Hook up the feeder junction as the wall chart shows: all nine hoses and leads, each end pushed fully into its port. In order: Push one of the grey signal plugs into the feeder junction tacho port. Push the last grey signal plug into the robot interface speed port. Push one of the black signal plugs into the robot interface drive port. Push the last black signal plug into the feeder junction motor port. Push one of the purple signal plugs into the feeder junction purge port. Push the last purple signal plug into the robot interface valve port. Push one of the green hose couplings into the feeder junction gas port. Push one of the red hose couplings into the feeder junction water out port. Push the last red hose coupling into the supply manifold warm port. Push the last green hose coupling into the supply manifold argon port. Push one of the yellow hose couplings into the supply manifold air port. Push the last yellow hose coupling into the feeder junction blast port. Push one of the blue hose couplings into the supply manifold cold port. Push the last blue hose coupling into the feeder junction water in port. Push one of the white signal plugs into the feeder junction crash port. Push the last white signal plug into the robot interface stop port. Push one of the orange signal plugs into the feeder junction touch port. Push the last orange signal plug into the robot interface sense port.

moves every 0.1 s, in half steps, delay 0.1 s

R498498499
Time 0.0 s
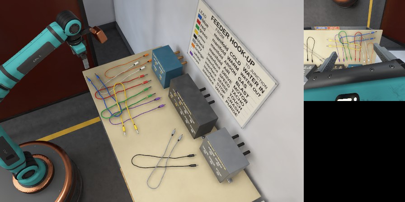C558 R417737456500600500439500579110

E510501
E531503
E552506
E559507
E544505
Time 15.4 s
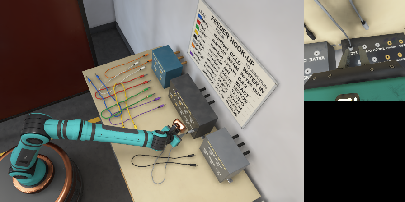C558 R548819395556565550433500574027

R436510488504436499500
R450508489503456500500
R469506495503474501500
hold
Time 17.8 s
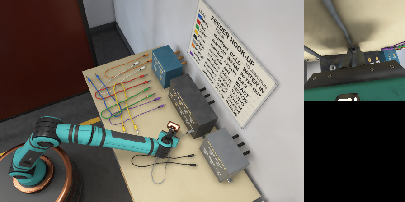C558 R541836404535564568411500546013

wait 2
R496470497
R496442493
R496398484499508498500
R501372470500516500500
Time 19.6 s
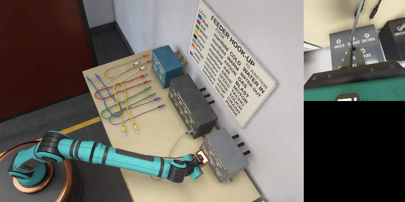C558 R576808346568565535455499589013

R553504493
hold
R508498502501502498500
hold
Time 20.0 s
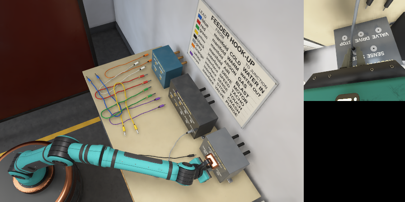C558 R584809343569564533457500590013

hold
hold
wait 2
R501494503499500502500
R505494504
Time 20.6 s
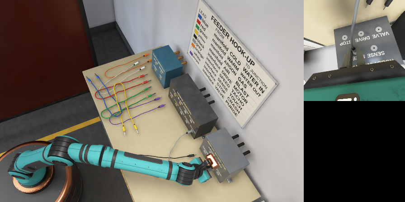C558 R585809343570564532458500591013

R508494506
R510496507
R510496507
R512496508
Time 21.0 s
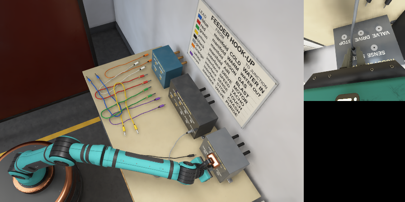C558 R586809344569565532458500591013

R510496507
R512496508
R514496509
R514496509498500499500
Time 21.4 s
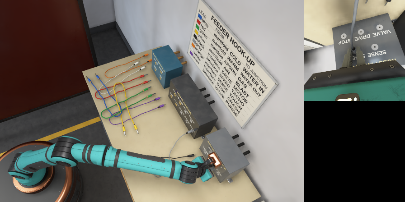C558 R588809344569565532458500591013

R514496509
R515496509
hold
hold
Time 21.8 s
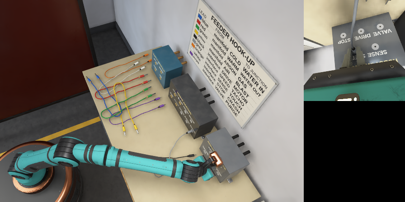C558 R589809345568566532458500591013

R505496504
R501496503
R497496501
R496496500
R496496500
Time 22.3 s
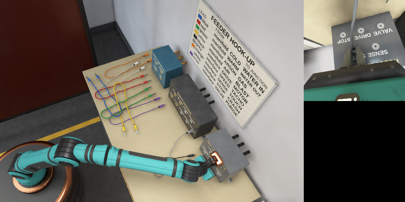C558 R590809345568566532458500591013

R496496500
hold
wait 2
R496496500500500500514
hold
